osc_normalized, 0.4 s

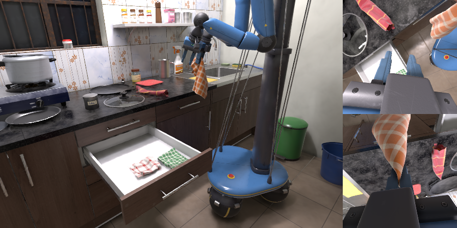R 328 -17 1008, 30 -9 -95, 56 82 10, 7. L 379 153 1035, 37 -28 -88, -93 -15 -34, 34. Base. Camera 203 1305 1182, 22 -90 -37, -98 -22 -4

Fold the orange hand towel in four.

[0.246, -0.288, 0.013, -0.026, 0.019, 0.314, 0.89, 0.033, -0.055, -0.020, 0.009, 0.013, -0.076, 0.29, 0.000, 0.000, 0.000]
